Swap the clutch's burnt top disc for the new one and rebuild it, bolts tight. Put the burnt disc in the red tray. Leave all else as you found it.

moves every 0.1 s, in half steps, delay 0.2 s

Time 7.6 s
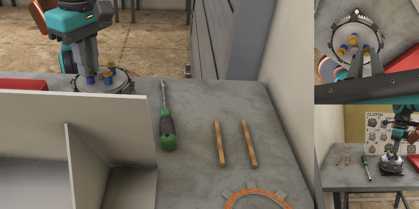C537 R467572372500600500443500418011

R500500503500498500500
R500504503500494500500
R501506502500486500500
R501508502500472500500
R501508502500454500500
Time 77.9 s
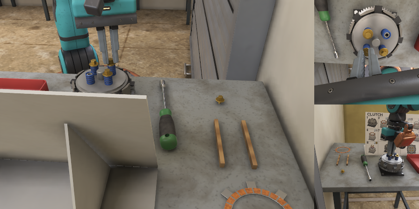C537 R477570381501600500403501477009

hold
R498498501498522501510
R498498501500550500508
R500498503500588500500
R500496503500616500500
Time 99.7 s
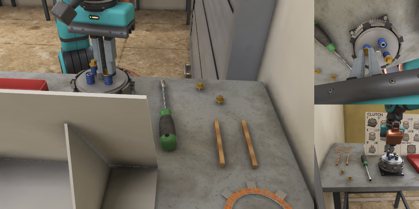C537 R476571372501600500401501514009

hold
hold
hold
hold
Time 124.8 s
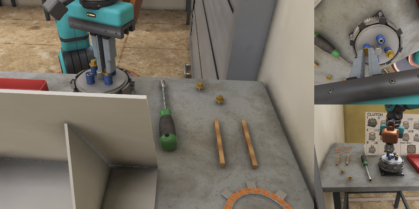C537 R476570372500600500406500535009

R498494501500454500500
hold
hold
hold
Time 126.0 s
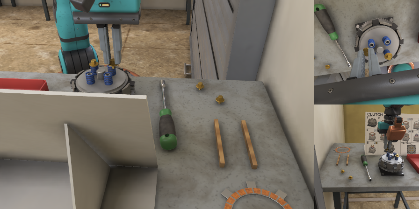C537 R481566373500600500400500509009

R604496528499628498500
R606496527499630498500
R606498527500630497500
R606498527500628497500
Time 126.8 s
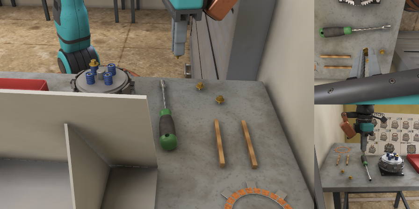C537 R513565380500600500490500599009

R557586516500636497500
R537600512500636497500
R522600507499628498500
R510594505500618500500
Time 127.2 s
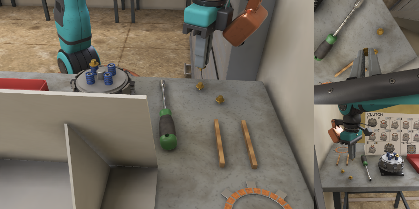C537 R525573383500600500552500586009

R503576503500594500500
R500558503500564500500
R500534503499536498500
hold
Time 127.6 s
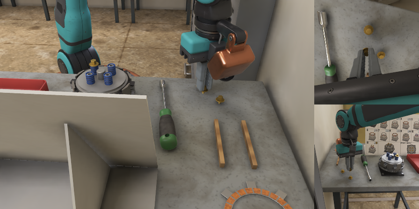C537 R528590384500600500595500532009

R498504501
hold
hold
R497498503500500500516
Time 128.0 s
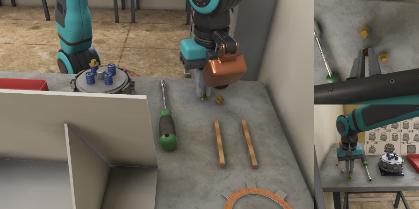C537 R528593384500600500598500521009

hold
hold
hold
hold
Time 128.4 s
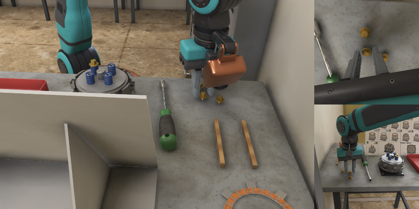C537 R528593384500600500598500521025

R498482501500510500500
R498460501500526500500
R494426500500548500500
R487394501500568500500
R467378499500584500500
R443376499500594500491
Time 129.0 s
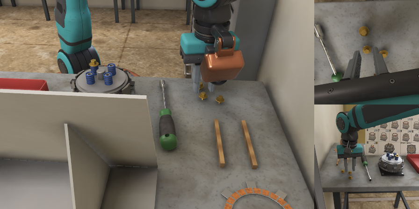C537 R528589384500600500599500510025

R411400499500598500500
R384432498500598500500
R364464497501600502500
R356484496501600502500
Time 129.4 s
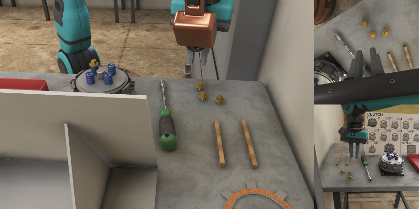C537 R522573384500600500595499469016

R350492496501600502500
R349496497500600500500
R350500496498598501500
R353502496500596503500
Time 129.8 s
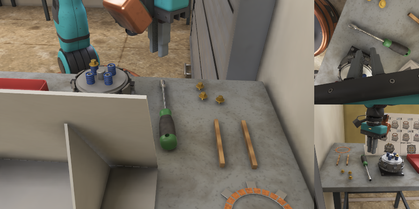C537 R499566383501600500560500420016

R370510497500586503500
R397518498501574502500
R432526498501552502500
R463530500498532501500
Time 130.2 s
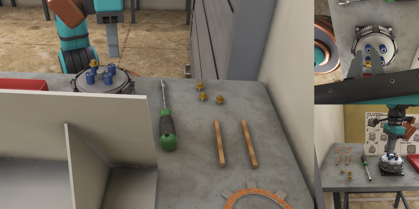C537 R476567382501600500512500401016

R484526500498516501500
R494516502
hold
hold
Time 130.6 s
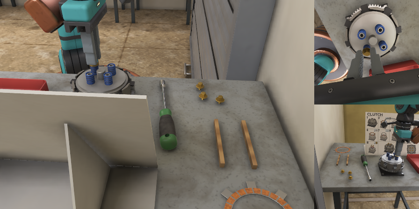C537 R468570381501600500489500401016

hold
R498498501500500500484
hold
hold
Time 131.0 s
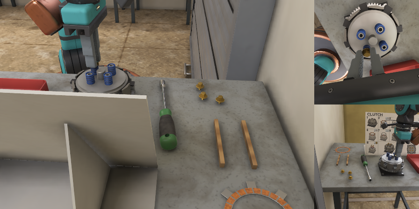C537 R468572382500600500487500401016

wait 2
R498500501500496500500
R498504501500490500500
R498506501500478500500
R498508501500464500500
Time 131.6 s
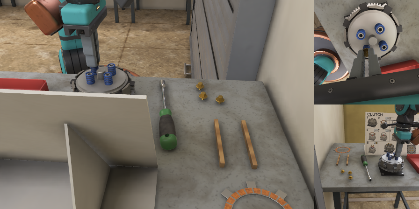C537 R468572381500600500488500401009

R498506501500434500500
R498506501500400500500
R498506501500370500500
R500506503498354501500
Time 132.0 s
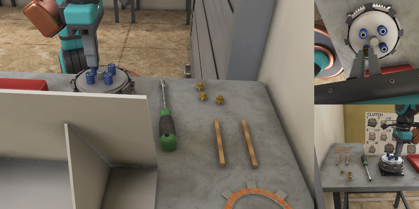C537 R468572381500600500504500400009

R500506503498348501500
R500506503498346501500
R500504503500346500500
R500504503500346500500
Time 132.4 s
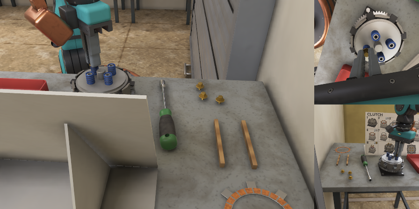C537 R468572381500600500569500428009

R498502501500346500500
R498502501500344500500
R498500501500344500500
R498500501500346500500
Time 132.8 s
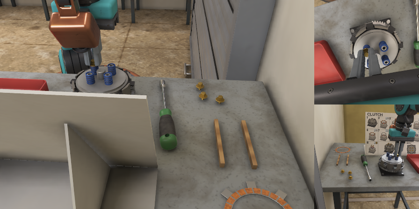C537 R468572381500600500600500492009

R498498501500346500500
R498498501500346500500
R498498501500346500500
R498498501500346500500
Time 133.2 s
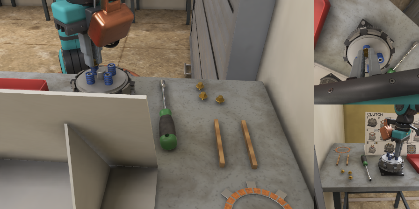C537 R468572381500600500573500569009

R498498501500346500500
R498498501500346500500
R498498501500346500500
R498498501500346500500
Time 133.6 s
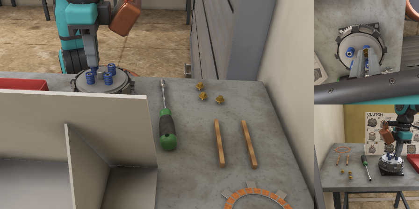C537 R468572381500600500487500599009

R498498501500346500500
R498498501500348500500
R498498501500368500500
R498498501500402500500
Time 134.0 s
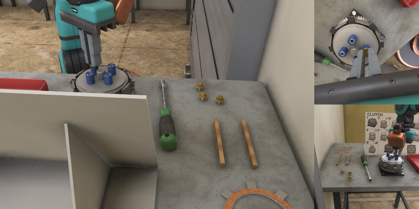C537 R468572381500600500418500557009

R498498501500440500500
hold
hold
hold
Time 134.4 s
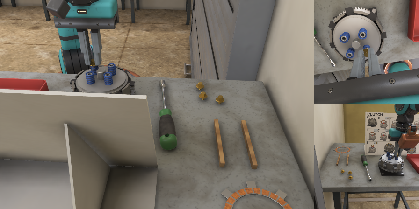C537 R468572381500600500400500500009

hold
hold
R498496501500500500510
R498492501500502500508
R498492501500522500500
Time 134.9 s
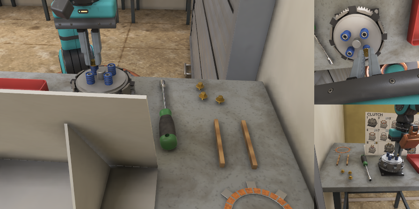C537 R468572381500600500400500495009

R500494503500548500500
R500496503500586500500
R500498503500616500500
R498498501500636500500
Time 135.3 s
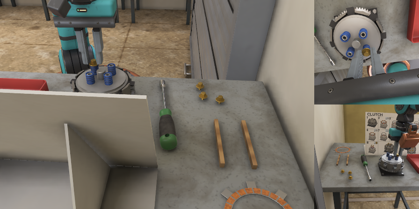C537 R468571381500600500400500500017

R498498501500646500500
R498498501500650500500
R498498501498650501500
R498498501498650501500
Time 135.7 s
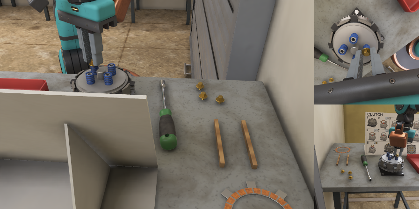C537 R468571381500600501425500566017

R500498503499650498500
R500498503499650498500
R500498503499650498500
R498498501500650500500
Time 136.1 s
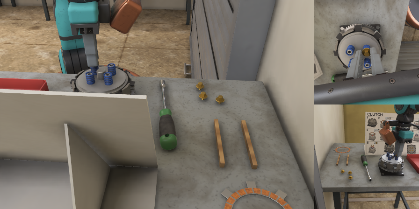C537 R468571381500600500497500600017

R498498501500650500500
R498496501500650500500
R500496503500650500500
R500496503500650500500
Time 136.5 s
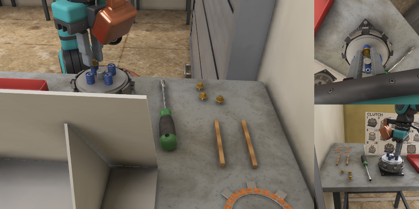C537 R468571381500600500563500578017

R500498503500650500500
R498498501498652501500
R498498501498652501500
R498498501500650500500
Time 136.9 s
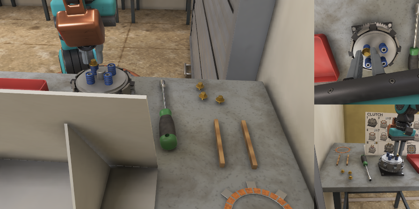C537 R468571382500600500600500497017

R500498503500650500500
R501498502500650500500
R500498500500650500500
R500498500500650500500
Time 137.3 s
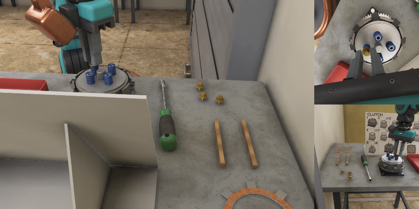C537 R468571382500600500566500425017

R498498501500644500500
R498498501500616500500
R500498503500578500483
R500498503500524500500
